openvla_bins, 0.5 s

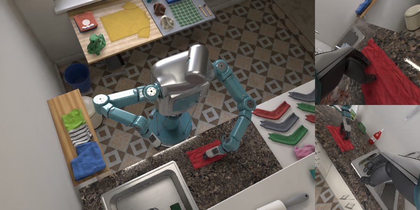R -17 240 1452, -3 40 92, 69 67 -27, 15, tips 15 32 124, 21 62 125, 4 62 125. L 348 338 1619, -2 40 92, 92 -35 18, 35, tips 15 -22 124, 21 -72 125, 4 -72 125. Base. Camera 2539, 3 -40 -92

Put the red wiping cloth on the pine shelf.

128 128 128 128 128 128 39 128 128 128 128 128 128 128 128 128 128 131 134 128 128 128 93 128 128 128 128 128 128 128 128 128 128 128 128
